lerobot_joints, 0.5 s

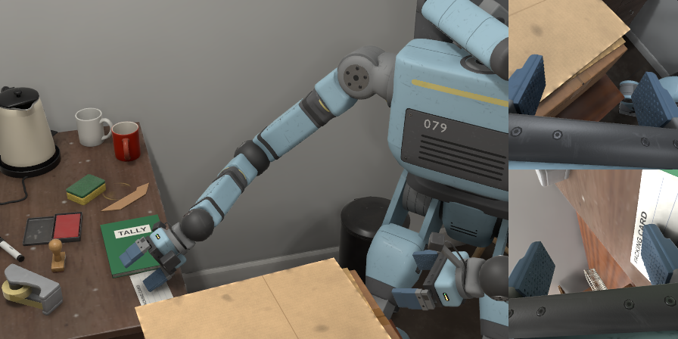R joints 9 43 -9 100 -4 -58 -34, 636 -570 59, 75 -47 -47, -40 25 -88, 94. L joints 54 29 -44 100 -79 67 -33, 592 52 277, -5 -90 -43, -99 0 11, 94. Torso joints 271. Camera 1671 349 1226, -72 -42 -55, -50 86 -1
{"right_j1.pos": 9.2, "right_j2.pos": 43.1, "right_j3.pos": -9.3, "right_j4.pos": 100.1, "right_j5.pos": -3.9, "right_j6.pos": -58.5, "right_j7.pos": -33.7, "right_grip.pos": 100, "left_j1.pos": 53.6, "left_j2.pos": 28.9, "left_j3.pos": -44.3, "left_j4.pos": 100.2, "left_j5.pos": -79.1, "left_j6.pos": 66.9, "left_j7.pos": -33.4, "left_grip.pos": 100, "t1.pos": 271.3}

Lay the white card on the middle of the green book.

{"right_j1.pos": 9.0, "right_j2.pos": 42.8, "right_j3.pos": -9.5, "right_j4.pos": 99.5, "right_j5.pos": -4.4, "right_j6.pos": -57.9, "right_j7.pos": -33.4, "right_grip.pos": 100, "left_j1.pos": 53.6, "left_j2.pos": 28.8, "left_j3.pos": -44.3, "left_j4.pos": 100.1, "left_j5.pos": -79.2, "left_j6.pos": 66.9, "left_j7.pos": -33.4, "left_grip.pos": 100, "t1.pos": 271.2}
